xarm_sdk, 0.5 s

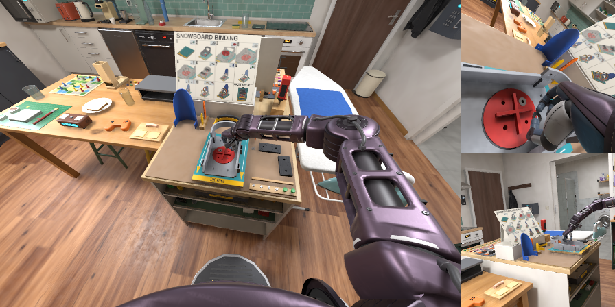R 579 25 70, 0 -1 -100, 80 61 -1, 6, tips 14 25 90, 15 50 92, 6 38 54, -8 36 49, -18 35 44. Base. Head 2 51. Camera 128 1 575, 63 2 -77, 3 -100 0
arm.set_servo_cartesian([579.2, 25.3, 70.0, -179.5, 0.3, 127.3])
arm.set_gripper_position(64)
arm.move_thumb(14.3, 25.4, 90.5)
arm.move_index(15.4, 50.3, 91.6)
arm.move_middle(5.5, 38.0, 53.8)
arm.move_ring(-8.5, 35.9, 48.6)
arm.move_little(-18.1, 34.6, 43.6)
base.move(0.0, 0.0, 0.0)
head.move(1.8, 50.5)

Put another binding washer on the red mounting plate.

arm.set_servo_cartesian([579.5, 25.6, 54.1, -179.6, 0.4, 127.5])
arm.set_gripper_position(0)
arm.move_thumb(14.7, 29.5, 88.6)
arm.move_index(16.0, 46.4, 89.6)
arm.move_middle(5.5, 37.5, 53.2)
arm.move_ring(-8.5, 36.1, 48.7)
arm.move_little(-17.5, 33.9, 43.2)
base.move(-0.2, -0.2, 0.0)
head.move(1.6, 50.5)
